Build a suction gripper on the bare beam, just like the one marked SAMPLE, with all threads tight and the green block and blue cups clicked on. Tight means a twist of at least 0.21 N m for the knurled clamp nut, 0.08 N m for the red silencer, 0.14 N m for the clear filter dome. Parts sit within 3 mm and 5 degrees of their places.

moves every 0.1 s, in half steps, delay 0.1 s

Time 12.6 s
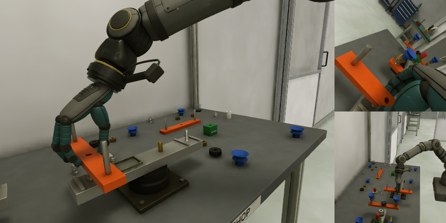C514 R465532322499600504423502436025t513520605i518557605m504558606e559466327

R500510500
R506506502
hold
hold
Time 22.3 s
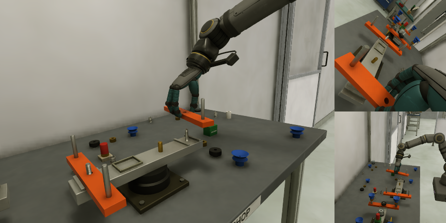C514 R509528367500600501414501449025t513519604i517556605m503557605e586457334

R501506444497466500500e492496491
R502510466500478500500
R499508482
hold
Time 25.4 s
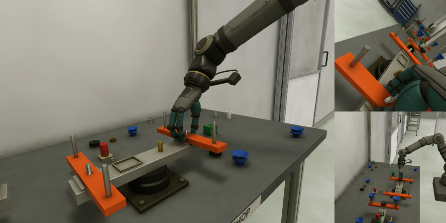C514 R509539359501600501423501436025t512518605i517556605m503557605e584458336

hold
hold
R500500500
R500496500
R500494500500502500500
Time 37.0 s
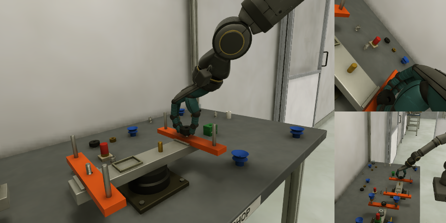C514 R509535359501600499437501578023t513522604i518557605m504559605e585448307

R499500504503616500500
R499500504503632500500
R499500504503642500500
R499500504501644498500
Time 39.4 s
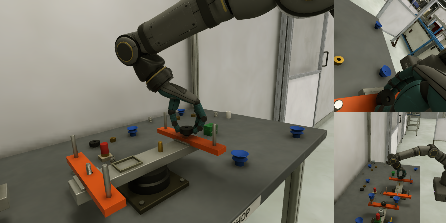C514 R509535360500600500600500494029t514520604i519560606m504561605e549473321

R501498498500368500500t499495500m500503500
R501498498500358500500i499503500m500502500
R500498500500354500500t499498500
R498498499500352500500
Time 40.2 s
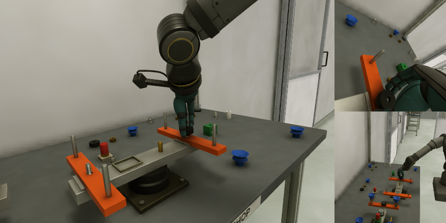C514 R508535360501600499505501600038t513514604i518565606m504565605e574451308

R502498497502374501500
R504500498499388502500
R503500500499402502500
R503498502499414502500
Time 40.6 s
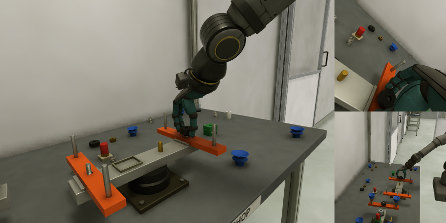C514 R509536359501600499442501581038t513514604i518565606m504565605e584448307

R502496504500424503500
R501496506500432503500
R501498506502432501500
R500500503500424500500
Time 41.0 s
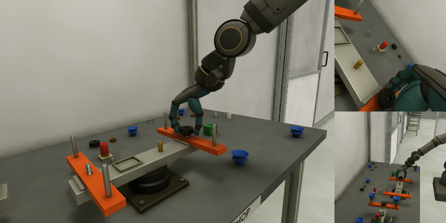C514 R509535359501600500414501552038t513514604i518565606m504565605e587448309

R499500502500414500500e500508546
R499498502499404502500
R499496502498388503500
R499496502498372503500
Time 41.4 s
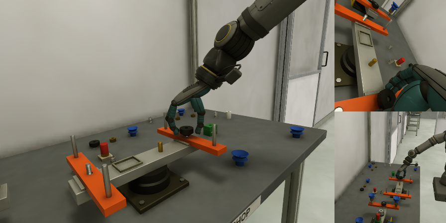C514 R509535359501600500400501504038t513514604i518565606m504565605e586449317

R502498501498360503500
R503500502499354502500
R505500504499352502500
R505500504500356500500
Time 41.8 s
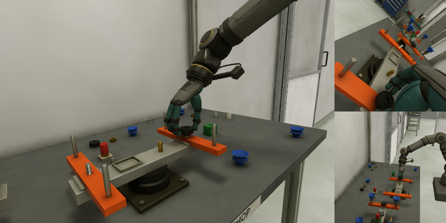C514 R509535359500600500427500431038t513514604i518565606m504565605e581457333

R503502505500376500500
R505502504500404497500
R503502502500440497500
hold
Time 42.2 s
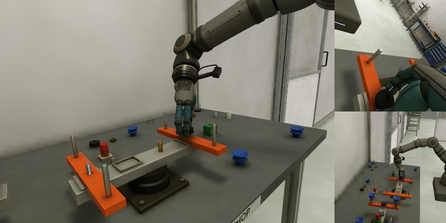C514 R509535360500600500479500402038t513514604i518565606m504565605e573467341

hold
hold
hold
Rt500505500i500495500m500495500
hold
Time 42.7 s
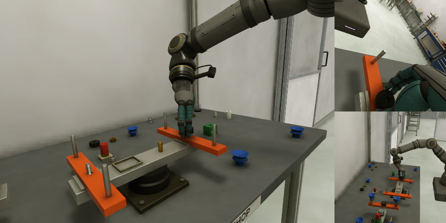C514 R509535360500600500484500401036t513515604i518564606m504564605e572468342

Rt500505500i500494500m500495500
Rt500504500i500494500m500495500
Rt500499500i500498500m500498500
Rt500505499i500496499m500499499
R502500501500504500500t500509498i500494498m500499499
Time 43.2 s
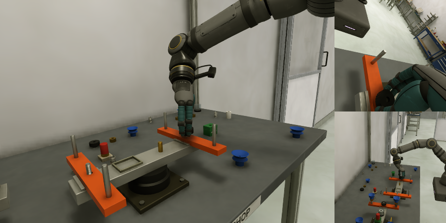C514 R509535359500600500483500401027t513518604i518558606m504558605e572468342

R502500501500514500500t501512498i500493498m500498499
R500498500500552500500t501512497i500492498m500496499
R498498499500592500500
R498498499500626500500t501512497i499492498m500495499
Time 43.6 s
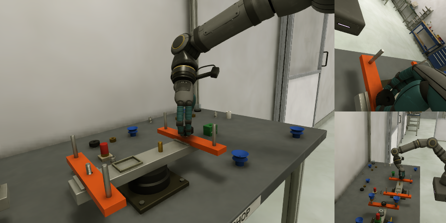C514 R509535359500600500463500407024t513520604i518557605m504558605e575464340

R498498499500640500500
R498498499500644500500t501514497i499491498
R500498500500644500500t502516496
R499500502502644501500
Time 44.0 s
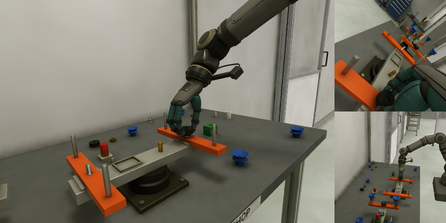C514 R509535359501600500408501462024t512520604i518556605m504557605e584453326

R499500502502640501500
R499500502502620501500i499491497m500495498
R500500500500596500500
R500500500500576500500
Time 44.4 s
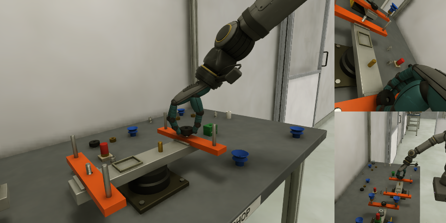C514 R509535359500600500405500531023t513521604i518557605m503558605e587448312

R500500500500568500500
R499500502501564498500e490498471
R499500502501566498500
R499500502501566498500
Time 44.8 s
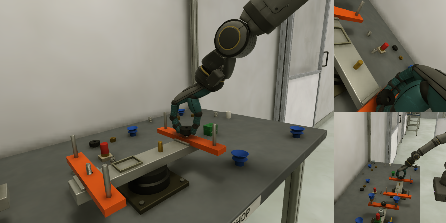C514 R509535359500600499423501563023t513522604i517557605m503558605e586448308

R500500503501570498500
R500500503502582497500
R499500504502604497500i500488497m501493498
R499498504502626497500
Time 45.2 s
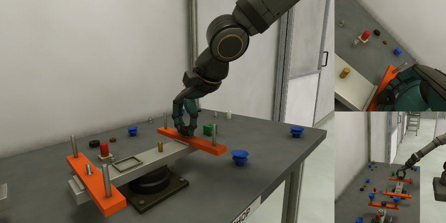C514 R509535359500600498458502591023t513522604i518558605m503558605e582448306

R499498504504638498500
R499498504504642498500
R500500503502644497500e391554506
R502500504501644496500
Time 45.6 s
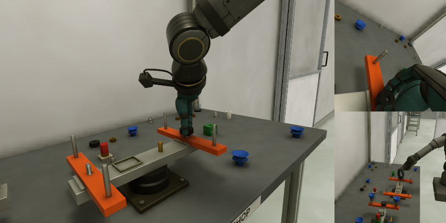C514 R508535360499600499534501594023t513521604i518557605m504558605e568454307

R502500501501644496500
R502500501500644497500
R502500501500644497500
R502500501498630499500
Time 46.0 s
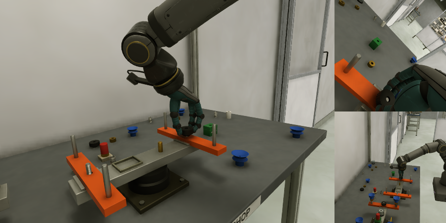C514 R509535360499600500592501540023t513521604i518557605m504558605e552466311

R503500500500606497500
R501500498498572499500
hold
hold
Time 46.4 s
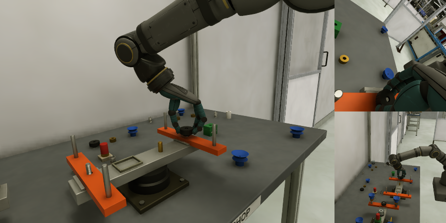C514 R509535360500600500600500492023t514521604i518557605m504557605e547474318

R500498500500504500500
hold
hold
Rt501511497i499492498m500496499
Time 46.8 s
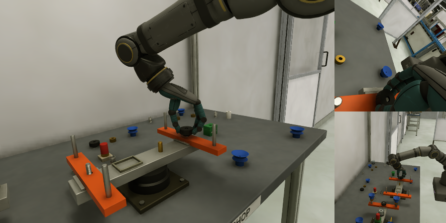C514 R509535360500600500599500489024t514521604i518557605m504558605e547474318

Rt500504499i500497499m500499499
Rt500499500i500501500m500501500
R500500500500490500500t500499500i500501500m500501500
R500500500500452500500t500498500i500501500m500502500
R500500500500410500500t500498500i500502500m500502500
R500498500500374500500t500494500i500506500m500505500
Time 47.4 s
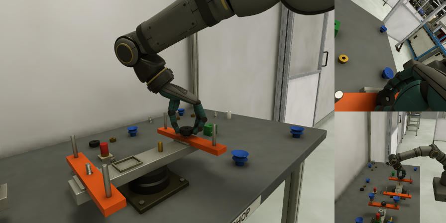C514 R509536360500600500600500509029t514519604i519560606m504560605e548471315

R500498500500358500500t499495500i499506500
R500498500500352500500i499504500
R498498499500352500500
R498498499500352500500
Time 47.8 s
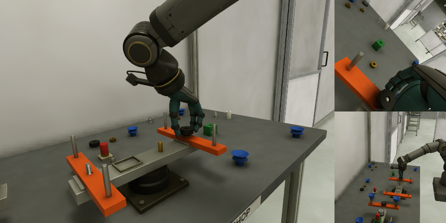C514 R509536360500600499563501577038t513514604i518565606m504564605e560459307

R500498497502352501500
R501498498502352501500
R502498497502356501500
R502498497500372500500
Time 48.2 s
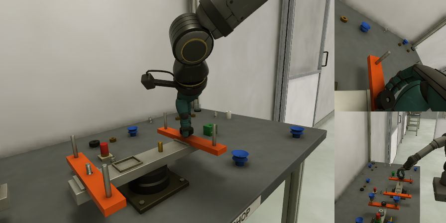C514 R508536360500600500486500599038t513514604i518565606m504564605e577450305

R502500497500390500500
R503500500499404502500
R502498501499416502500
R502498504500424503500
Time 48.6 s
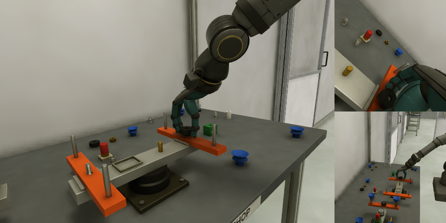C514 R509536359501600499434501575038t513514604i518565606m504564605e585448306

R501498506500430503500
R501498506502432501500e510502526
R500498503500428500500
R500498503500416500500
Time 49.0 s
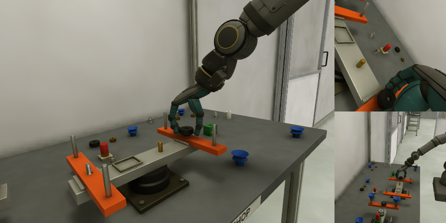C514 R509536359501600500411501545038t513514604i518565606m504564605e586448310

R500496500499400502500
R499496502499384504500
R499496502499370504500
R500498503498360503500
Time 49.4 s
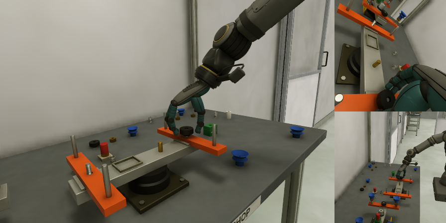C514 R509535359501600501401501487038t513514604i518565606m504564605e585450319

R503500502499354502500
R505502504498352499500
R506502505500352500500
R505502504500368497500
